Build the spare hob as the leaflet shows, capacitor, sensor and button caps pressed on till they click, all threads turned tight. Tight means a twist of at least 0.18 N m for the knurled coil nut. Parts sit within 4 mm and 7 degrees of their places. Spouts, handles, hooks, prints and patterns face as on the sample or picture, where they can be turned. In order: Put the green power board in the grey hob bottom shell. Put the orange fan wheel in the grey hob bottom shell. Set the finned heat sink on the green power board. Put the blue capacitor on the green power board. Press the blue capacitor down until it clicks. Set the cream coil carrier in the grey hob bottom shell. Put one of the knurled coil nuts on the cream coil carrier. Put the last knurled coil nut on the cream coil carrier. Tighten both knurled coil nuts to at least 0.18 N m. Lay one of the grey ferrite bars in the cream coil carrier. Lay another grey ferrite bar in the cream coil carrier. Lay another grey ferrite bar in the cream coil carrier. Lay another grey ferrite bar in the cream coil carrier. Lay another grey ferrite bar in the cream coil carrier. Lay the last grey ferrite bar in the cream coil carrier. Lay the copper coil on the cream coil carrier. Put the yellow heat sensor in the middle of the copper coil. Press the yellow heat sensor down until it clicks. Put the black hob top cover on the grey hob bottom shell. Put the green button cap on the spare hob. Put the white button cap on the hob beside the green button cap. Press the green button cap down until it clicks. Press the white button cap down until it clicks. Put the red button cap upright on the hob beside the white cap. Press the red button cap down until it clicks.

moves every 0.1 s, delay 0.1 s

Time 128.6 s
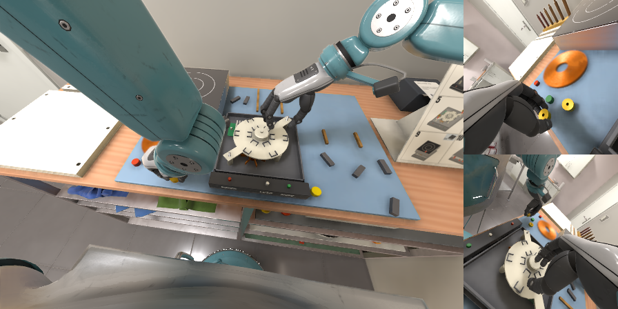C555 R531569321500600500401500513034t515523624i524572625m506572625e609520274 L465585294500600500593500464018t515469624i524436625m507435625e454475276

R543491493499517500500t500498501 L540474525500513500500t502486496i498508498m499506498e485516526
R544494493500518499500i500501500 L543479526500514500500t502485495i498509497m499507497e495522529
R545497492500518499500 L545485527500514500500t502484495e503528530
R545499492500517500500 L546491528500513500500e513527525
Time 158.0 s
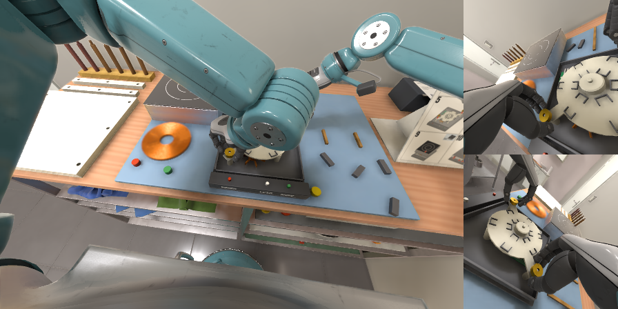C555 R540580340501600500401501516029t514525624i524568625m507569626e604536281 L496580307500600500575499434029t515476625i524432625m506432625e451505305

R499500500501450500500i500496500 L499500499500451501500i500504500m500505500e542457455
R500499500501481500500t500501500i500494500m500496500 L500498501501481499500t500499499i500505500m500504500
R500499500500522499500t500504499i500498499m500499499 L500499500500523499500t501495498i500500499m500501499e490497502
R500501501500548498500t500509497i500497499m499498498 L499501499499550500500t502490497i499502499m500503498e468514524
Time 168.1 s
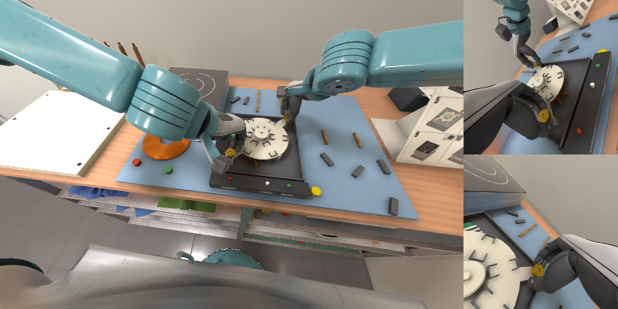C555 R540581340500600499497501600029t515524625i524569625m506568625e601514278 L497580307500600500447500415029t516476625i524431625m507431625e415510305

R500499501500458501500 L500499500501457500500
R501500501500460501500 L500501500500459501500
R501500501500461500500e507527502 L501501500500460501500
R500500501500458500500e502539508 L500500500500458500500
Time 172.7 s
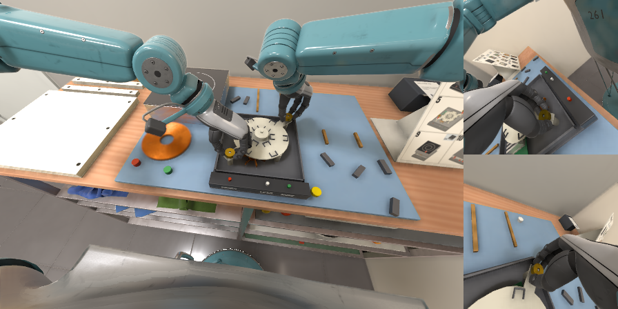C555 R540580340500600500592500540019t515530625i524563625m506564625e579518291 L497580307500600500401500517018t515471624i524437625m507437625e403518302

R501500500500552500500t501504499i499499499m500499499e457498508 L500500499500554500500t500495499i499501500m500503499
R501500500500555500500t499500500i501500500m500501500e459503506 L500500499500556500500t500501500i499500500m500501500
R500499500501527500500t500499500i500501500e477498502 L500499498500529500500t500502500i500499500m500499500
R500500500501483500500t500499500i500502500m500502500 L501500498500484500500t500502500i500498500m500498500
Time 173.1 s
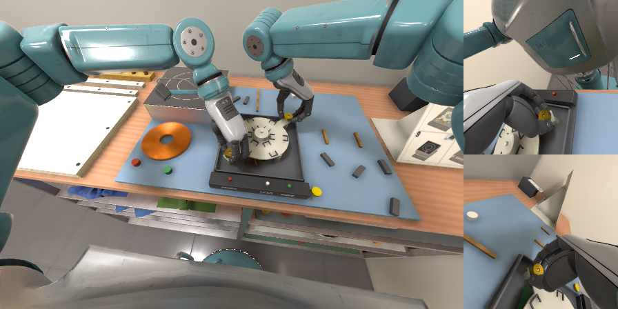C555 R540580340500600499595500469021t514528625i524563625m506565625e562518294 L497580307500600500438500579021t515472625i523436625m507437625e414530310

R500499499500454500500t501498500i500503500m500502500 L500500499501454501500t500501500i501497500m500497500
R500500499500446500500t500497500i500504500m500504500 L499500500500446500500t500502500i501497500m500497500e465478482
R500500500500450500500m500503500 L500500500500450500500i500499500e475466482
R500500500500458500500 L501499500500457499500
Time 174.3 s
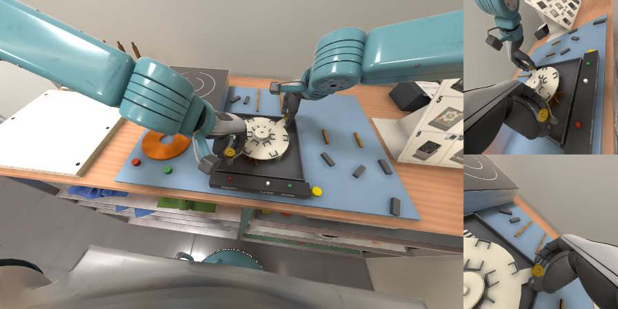C555 R540580340500600500508500600029t515525625i524569625m506569625e596510280 L497580306499600499437499422029t515475625i524431626m507431625e410510303

R501500501500454500500 L500500501500452500500
R500501501500457501500e516513491 L500500501500455500500
R500500501500459501500 L500500500500458500500e545493501
R500499500500461500500e509529502 L500500499500460500500
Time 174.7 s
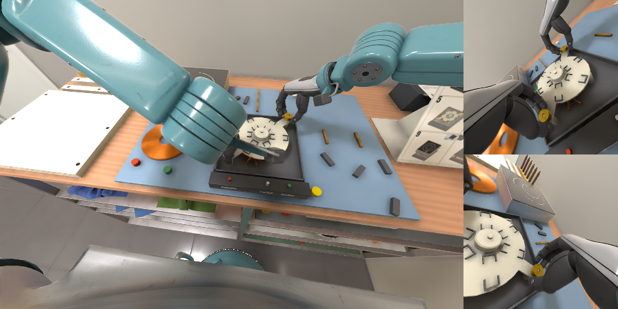C555 R540580340500600500445500584029t515525625i524569625m506569625e606515274 L497580306500600500500500400029t515475625i524431626m507431625e430506306

R500499500500458500500e505544508 L500500500500458501500
R501502500500455500500e497550513 L501501500500455501500
R501501501500451500500 L501501501500452500500e533497494
R500501500500447500500 L499501500500448500500e531488488
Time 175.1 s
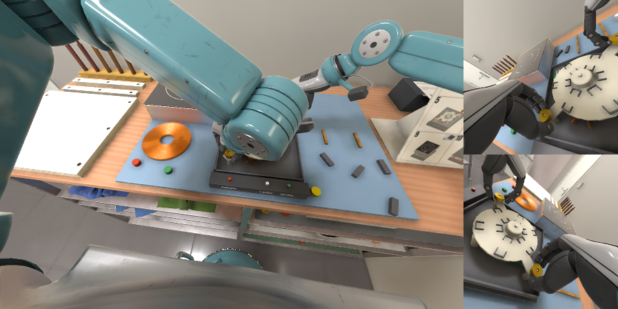C555 R540581341500600499407500536029t515525625i524569625m506569625e608531277 L497580307500600500560500420029t515475625i524431626m507431625e446506306

R499499500501447500500t500507499i500496500m500495500 L499499499500448500500t500494500i500507500m500505500e530477480
R499500499501451500500 L500500499500451500500e536463465
R500500500500457500500 L500500500500457500500t500494500m500505500e539462457
R500499500500489499500t500499500i500496500m500497500 L501498500500489499500t501497499i500502499m500500499e517479476
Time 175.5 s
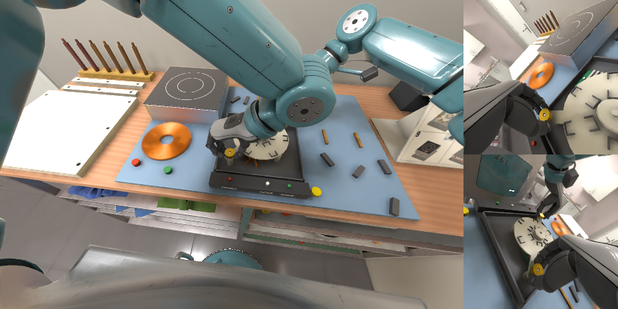C555 R540581340499600500407499465022t515528624i524565625m506565625e594537288 L496580307499600500598501481021t514472625i524436626m507435625e460497297

R499500500500528498500t500502499i499500500m500499499 L500499500499529499500t502493498i499504498m500501499e486501507
R500500500501550498500t500508498i499499500m500497499 L499500499499552500500t502489497i499507498m499504498e466515526
R500500500501556499500t501513497i499497499m500496498 L500500499500556500500t501488497e461521529
R500499500501553500500t502511497 L500499500501553500500i499507498m500504499
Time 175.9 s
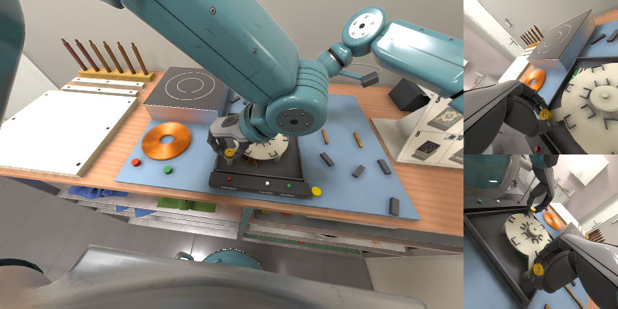C555 R540581340501600499400501503020t514529624i523565625m506564625e598536285 L496580307500600500583500444019t516470624i524436626m506437624e459494296

R499499500501548501500t502511497i500495498m500495498 L500499500500549499500t499489497i499508498m500504499
R499499500501545501500m500495498 L500500499500546500500t499488497
R499499500500544501500i499495499e506476490 L500500499500544500500
R499499500500543501500 L500500499500543500500
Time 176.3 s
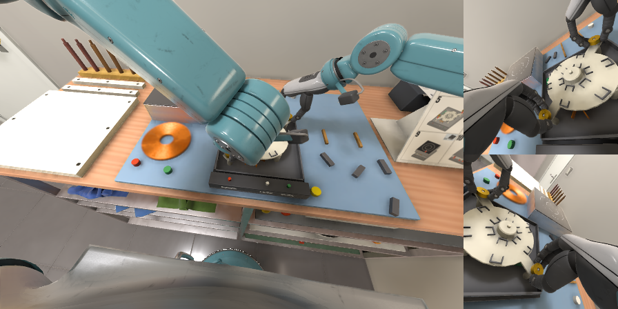C555 R540581340501600500426501567019t514530624i524563624m507563625e609530275 L497580307500600500526500403018t515470624i525437626m506436625e445496301

R499499500500543500500e492478502 L500500500500543500500
R499499500500545500500 L500500500499545500500t501491497i498507498
R499499500500548500500e478484515 L500500499499547500500t501493498i499505499m500503499e447512498
R499500501500551500500 L500500499500550500500
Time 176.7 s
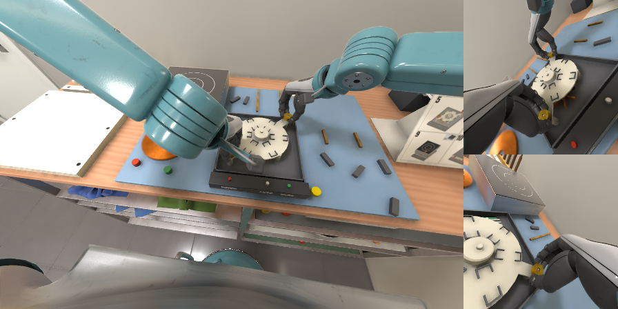C555 R540581340500600499480501598019t514530624i524564625m507564625e607521276 L497580307500600500462500408018t514470624i524437626m506436625e427499302

R500499501501551499500 L500500499500551500500t501491497i499506498m500504498e456511491
R500499501501545499500t504511498 L500500499499544500500t501489497m500505498
R500499500500537499500e468494517 L500500499499536500500i498507498e484498492
R500499500499533499500 L500500499500533500500
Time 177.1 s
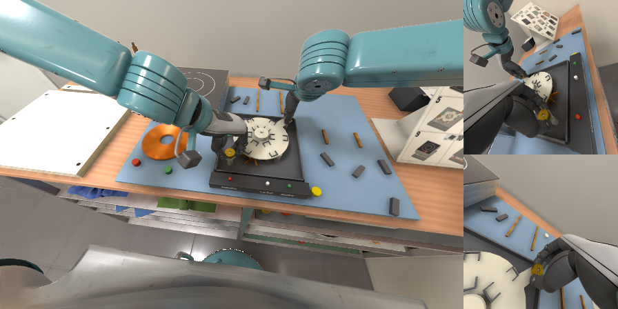C555 R540581340499600500546500589019t514529624i523563625m507563625e595517284 L497580307499600500413499451018t514470624i524437626m506436625e409503299

R500499501499532499500 L500500499500532499500t502489497e491512502
R499500501500532499500 L501500500500531499500e489533511
R500500500500532499500 L501500500500532500500e488545515
R500500500500533500500 L500500499500534500500e496550516
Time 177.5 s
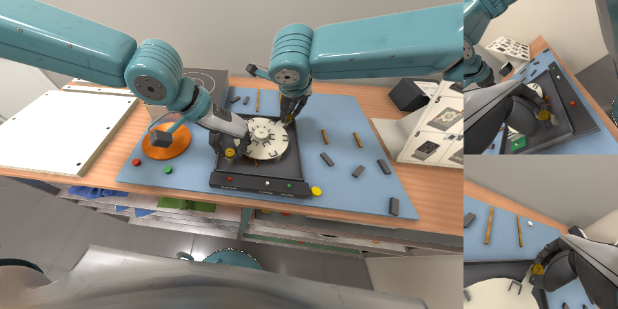C555 R540581341500600500580500559019t515530624i523564625m507564625e583517290 L497580307500600500400500495018t515471624i523438626m506437624e405509300

R500500501499541500500e468507511 L500500499500542501500e507551518
R500500500499550499500t503509498i500497499m499496499e457500510 L500500499500551501500t501490498i500504499m500503499
R500500500499556499500t501503499i500499499m500498499e454498507 L500500499500556500500t500496499i500502499m500501499
R500500500500555499500t500499500i500501500m500501500e458503505 L500500499500555500500t500501500i500499500m500499500
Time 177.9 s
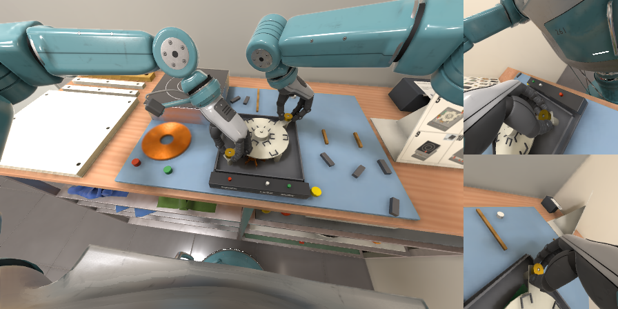C555 R540581341500600500600500501019t515530624i524564625m506564625e570518294 L497580307500600500417500556018t515471624i524438626m506437624e407528307

R500499500500536500500t500499500i500501500 L501500499500537500500t500501500
R500499499499515500500t501499500i500502500m500502500 L501500499500516500500t500501500i500498500m500498500
Rt501498500i500503500m500502500 Lt499501500i500497500m500497500
R499500499t500497500i500503500m500503500 Lt499502499i500496500m500496500
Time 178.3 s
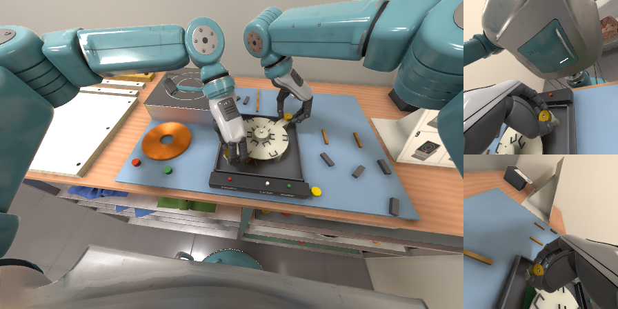C555 R540581341500600500591500458023t515527625i524565625m506566625e559520295 L497580306501600500448501586023t515474625i524436626m506436624e419532311

Rm500502500 L500500500t499502499m500498500
Rt500498500
Ri500501500 L500500501t500501500
Rm500501500 Lt500499501i500498500m500499501
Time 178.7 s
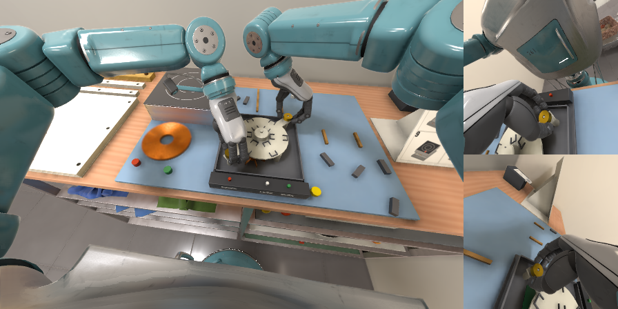C555 R540581341500600500591500458028t515525625i524568625m506568625e559520295 L497580306501600500449500586028t514476624i524433626m506433624e419532311

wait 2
Lt501500500
hold
R500500501500490500500 L500500501500489501500m501499500
R500500501500468500500 L499500502500467501500
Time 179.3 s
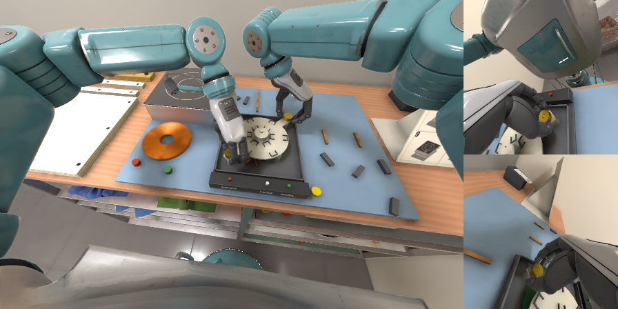C555 R540581340500600500591500459029t515525625i524568625m506569625e559520295 L497580307500600500449500586029t515475625i524431626m506432625e419532311

R500499500501451500500e527476490 L499500501500450500500e461488485
R500498499500445500500 L499500500500444500500
R500499499500448500500 L500499500500447500500e473469482
R500500499500455501500 L501499500500455499500
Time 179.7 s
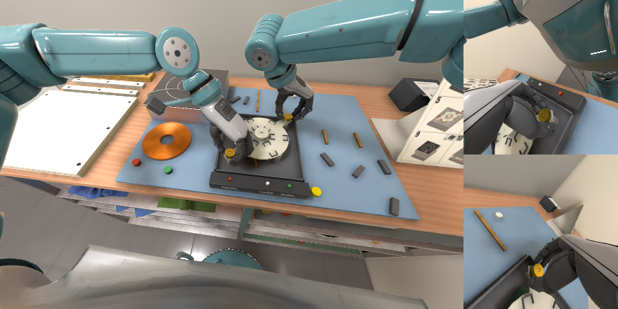C555 R540580341501600500598499518029t515525625i524568625m506569625e569512292 L497581307499600500408499540030t515476625i524431626m507431625e407528306

R500500499500461501500e529491488 L500499500500461499500e495469488
R500500500500464500500 L500500499500463500500
R500501500500464500500 L500500499500463500500e503488498
R501500500499463500500 L501500500500462499500
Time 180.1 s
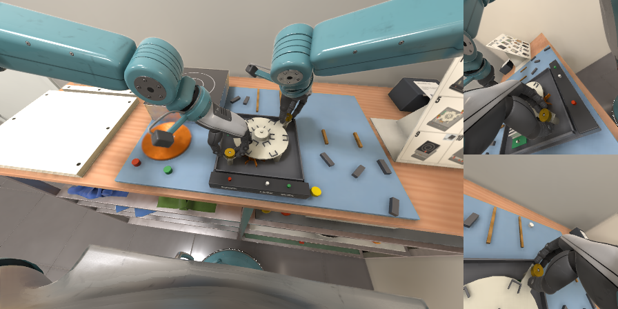C555 R540580341500600500570499572029t515524625i524568625m506569625e582508287 L496580307499600500402499480030t515476625i524431626m507431625e403514301

R501500500499461500500e533502484 L501500501500459499500
R500500500500455500500 L501499501500453500500
R500500499500451501500e536509480 L501499500500449500500
R501501500500452501500 L501500500501450499500
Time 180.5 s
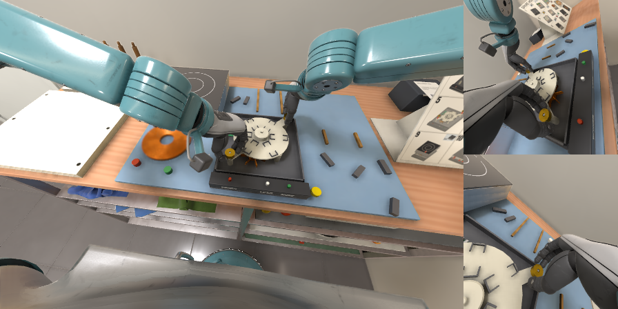C555 R540580341501600500518500598029t515524625i524568625m506569625e596509280 L497580307499600500431499428030t515476625i524431626m507431625e410512304

R501500501500455500500 L501500501501454500500
R500500500500458500500 L500500501500457500500
R500499501500460501500 L500500500500460500500
R500500501500462500500e510530502 L500500500500461500500e539496500
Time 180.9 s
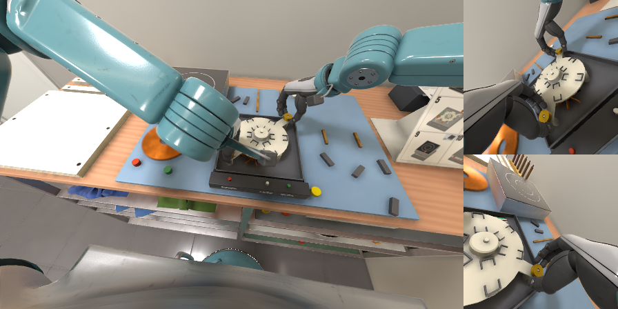C555 R540580340501600500453500588029t515524625i524568625m506569625e606515274 L497580307500600500491500400030t515476625i524431626m507431625e430509308

R500501501500460500500e505543508 L500500500500460500500
R501501500500456500500e498549512 L500500500500456500500
R501501500500452500500 L500501500500453500500e536490491
R500501499500448500500 L500501500500449501500e535479484
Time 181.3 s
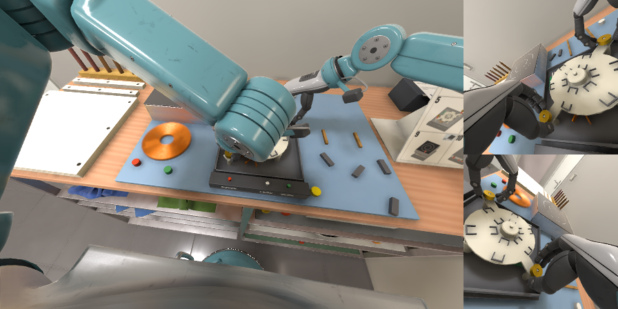C555 R540580341500600500412500547029t515524625i524568625m506569625e608531277 L497580307500600500550500413030t515476625i524431626m507431625e445509307

R499499499501446500500t500505500i500497500m500497500 L500500500500446501500t500495500i500505500m500504500e532479482
R499500500501448500500t500506500i500496500m500496500 L499500499500448501500t500494500i500506500m500505500e535467469
R499499501500454500500m500496500 L499500499500454500500t500494500i500506500m500505500e540460457
R500499499500486499500t500500499i500496500m500496500 L500498500501487499500t500498500i500501500m500501500e519476474
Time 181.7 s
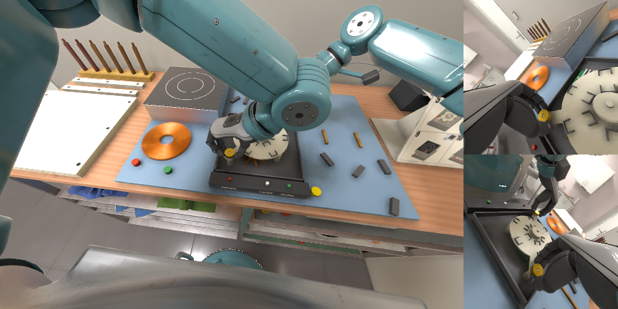C555 R540581340499600500403499474024t515527625i524566625m506567625e594537287 L496581307499600499596501471024t515473625i524435626m507434625e460498298

R499500500501526498500t500503499i500501500m499500500 L500499501500528499500t501494498i500502499m499501499e487499505
R500500501501550498500t501508498i500499500m500499499 L500500500499551500500t501490497i499504498m499503498e467515525
R500500500500556500500t502512497i499497499m500497498 L500500500499556500500t501487496i499505498m499504498e461521528
R499499500500554501500t502512497i499495498 L500500500500554500500t500489497
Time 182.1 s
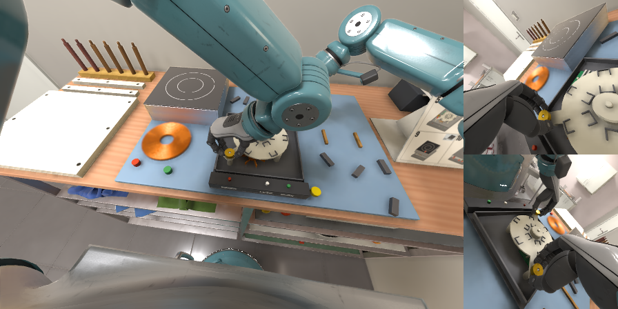C555 R540581341501600500400501492021t514528624i524565625m506565625e598536285 L497580307499600500588501453020t516471624i524437625m506436625e459495296

R499499500501549501500m500496499 L499500500500549499500t500489497i500505499m500504499
R499499500501545500500i499495499 L499499500500546500500
R499499500500543500500 L499499500500544500500
R498499500500542501500e499477496 L499500500500543500500t499488497
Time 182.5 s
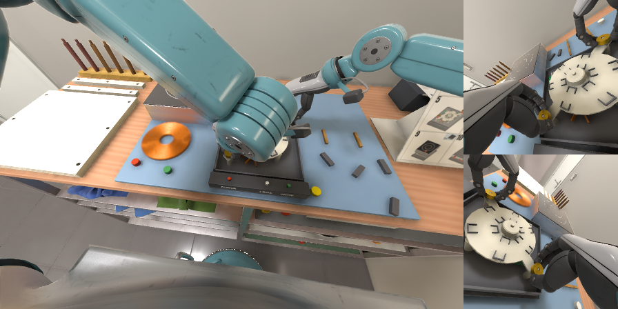C555 R540581341501600500421501561019t514530624i524564625m506564624e609530276 L497580307500600500534500406018t516471624i524438625m506436625e445497301

R499500500500544501500 L499500500500544500500
R499500501500546500500e485482509 L499500500500546500500
R499500501500548500500 L499500501499548500500
R499500501500551500500e470487520 L499500501499551500500e446513493
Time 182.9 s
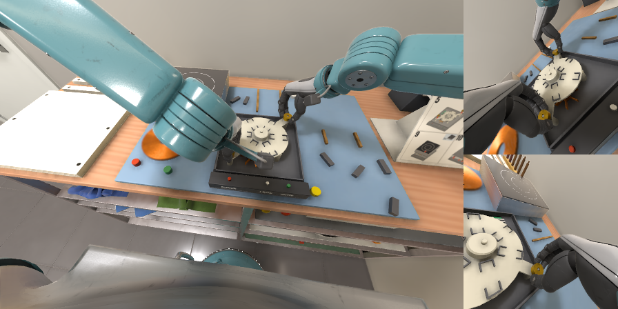C555 R540581340500600500472500596018t513530624i524564625m506564625e607522276 L497580307499600500471500404018t516471624i524438625m506437625e427499302

R499500501500551499500 L499500501500552500500
R500499501500544499500t504510498 L499500501500545499500e469505490
R500499501500537499500 L499500501499537499500
R500499501500533499500 L499500501500533500500
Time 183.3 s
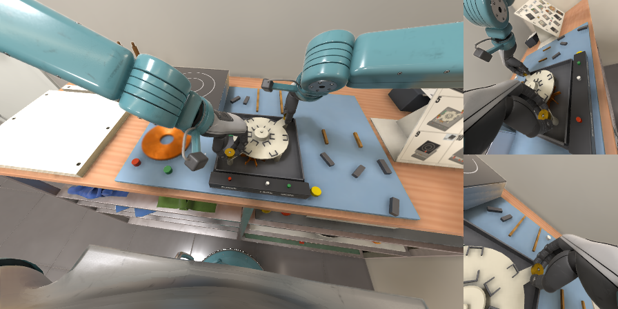C555 R540581340499600500540500592018t513530624i523564625m506564625e595518284 L497580307499600500416499446018t516470624i524438625m506436625e409503299

R500500501500532499500e471499513 L500500502500532500500e491513503
R500500501499532499500 L500500502500532499500e488532510
R500500501499533500500 L500500502500532499500e490548515
R500500501499535500500e470499510 L500500502499534500500e495552516
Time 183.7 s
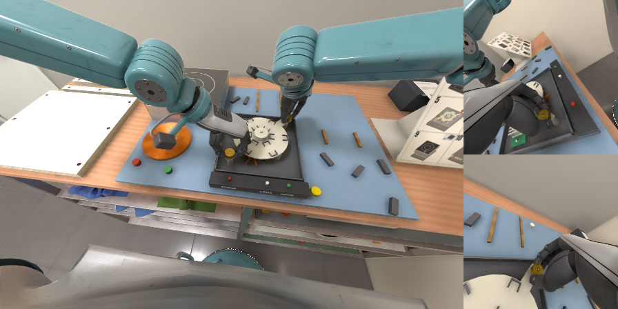C555 R540581341500600501577500564019t514530624i524564625m506564625e584518290 L497581307499600500401499490018t516470624i524438625m506436625e405509300

R500500501499543499500e464498510 L500500501499543500500e507551517
R500500501499551499500t503508498i500497499m500497499e457501510 L500500501499552500500t499492498i499504499m500503499
R500500500500556499500t501503500i500499500m500499500e457504508 L500500501499557500500t499498500i500502500m500501500
R501500500500550500500t500499500i500501500m500501500e462503506 L501500501499551499500t500501500i500500499m500500499
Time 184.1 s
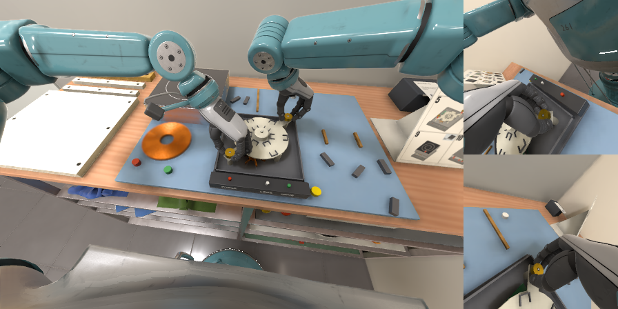C555 R540581341500600500600500509019t514530624i524564625m506564625e570518294 L496580307499600500413499549018t516470624i524437625m506436625e408528307

R500499500499512500500t500499500i500502500m500501500 L501500501499516499500t500502500i500499500m500499500
R500499500499470500500t501499500i500503500m500502500e512481494 L501500500500479500500t500502500i500498500m500498500
R500499499500449500500t501498500i500503500m500502500 L500500499501460500500t500502500i500498500m500497500
R500499499500445500500t500497500m500503500 L500500499500455500500t500503500i500497500m500497500
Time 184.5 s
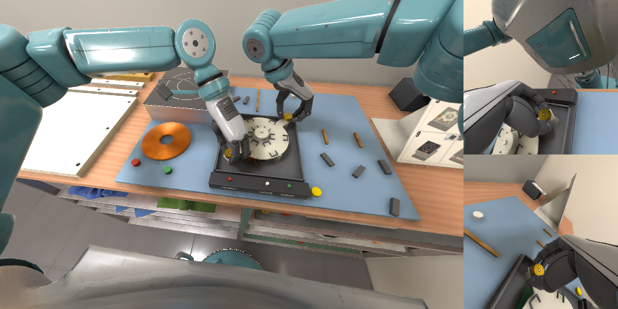C555 R540581341500600500599500489023t513528625i524565625m506566625e564515293 L497581307499600500428500569022t516472625i525435626m506435625e413531309

R500500500500445500500t500498499m500501500 L500500500500455500500
R500501499500445500500i500501500m500501500 L500499500500456500500i499498500e483472486
R499500499500449500500t501499500 L500499499500458499500t499501500i499499500
R500500499499452500500 L500500499500461499500
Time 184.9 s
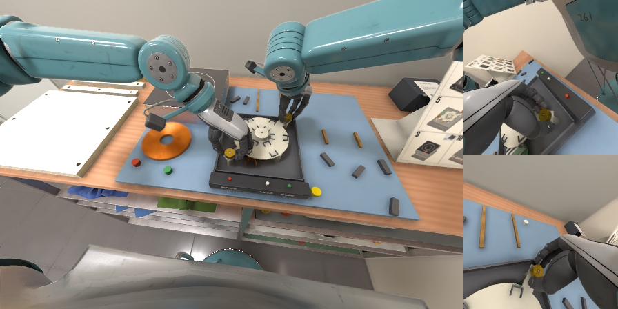C555 R540580341500600500576500565027t514525624i524568625m506568625e580509288 L496581307499600501401499512028t516475625i525432626m506432625e403523303

R500500500499452500500m500501500 L500500500499461500500
R500500500500450501500e540507479 L501500500499458500500e509501505
R500500499500450501500 L502499501500458499500
R500500500500453500500i500501500 L501499501501460499500
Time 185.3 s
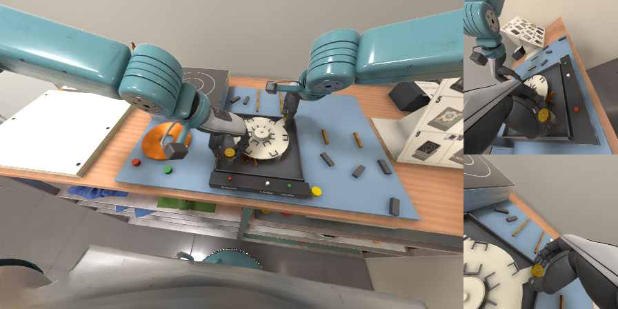C555 R540580341500600500515500599029t515525624i524568625m506569625e597510280 L496581307499600499411499455028t515475625i524432625m506432625e404516302

R501501500499456500500 L501499501501463500500
R501501501500459501500e516513491 L501500500500466500500
R500500501500461501500 L500500500500468500500
R500499501500461500500e509531503 L500500500500468500500e535489507
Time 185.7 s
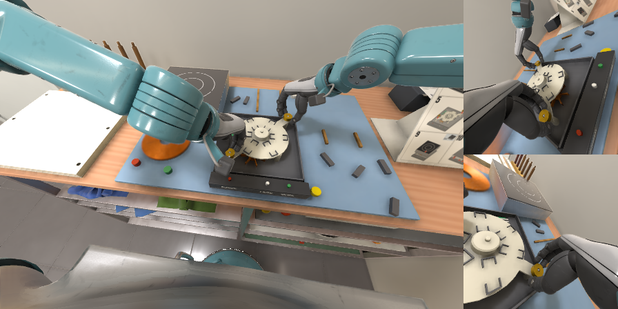C555 R540581340500600500451500587029t515525624i524569625m506569625e607516274 L497580307500600500447500415028t515475625i524432625m506432625e415515307

R500500500500458500500e505545508 L500500501500467500500
R501501500500456500500e496547513 L500500501500465500500e539488502
R501501500500452500500 L500500500500462500500
R500501500501448500500t500501500 L500500500500458500500t500498500i500501500e541496500
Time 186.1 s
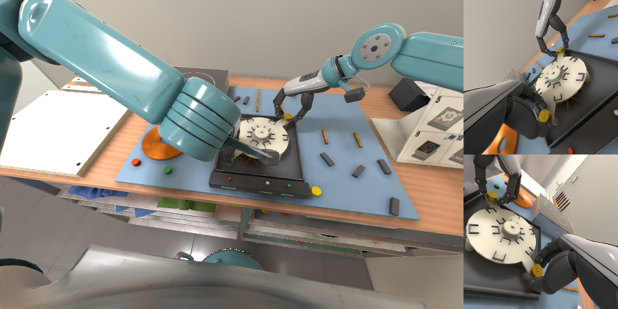C555 R540580341500600499411500545029t515525624i524569625m506569625e608532277 L497580307500600500493500400028t515475625i524432625m506432625e430511308

R499500500501445500500t500505500i500496500m500495500 L500501500500456500500t500494500i500505500m500504501
R499500500500444500500 L500500500500456500500e536490493
R499499500500458500500t500505500i500496500 L500500500501467500500t500497500i500505500m500504500
R499499499501480499500t501500500i500495500m500496500 L500499500501484500500t501497499i500501499m500500499
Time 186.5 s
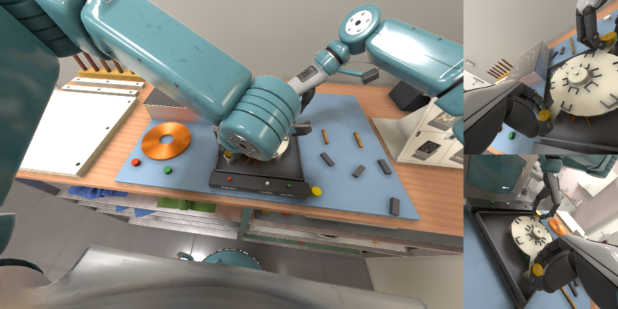C555 R540580340499600500405499469023t515528625i524566625m506565625e592538288 L497580307500600499553499415022t515472625i524435626m506434626e446509307

Rt500504499i500499500m500499500 Lt501493498i499502499m500502499
Rt501509498i499498499m500498499 Lt501488496i499504498m500504498
Rt500511497m500498498 Lt501491498i499503499m500503499
R500500501500509500500t500505499i500501500m500499499 L500500500500514500500t500494498m500501499
